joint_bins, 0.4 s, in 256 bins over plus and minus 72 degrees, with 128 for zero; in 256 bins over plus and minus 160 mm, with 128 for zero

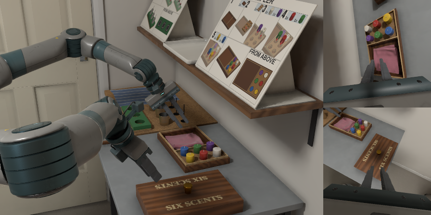R joints 124 57 -122 134 -107 58 -118, 566 -240 161, 50 18 -85, 34 -94 0, 25. L joints 101 35 -110 89 76 -49 -28, 806 173 97, 53 -19 -83, -85 -5 -53, 20. Torso joints 572. Base. Camera 324 -1124 751, 27 88 -39, 95 -30 -1

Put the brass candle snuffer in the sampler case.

124 117 130 124 123 137 156 99 129 134 128 143 118 121 160 80 128 128 128 128
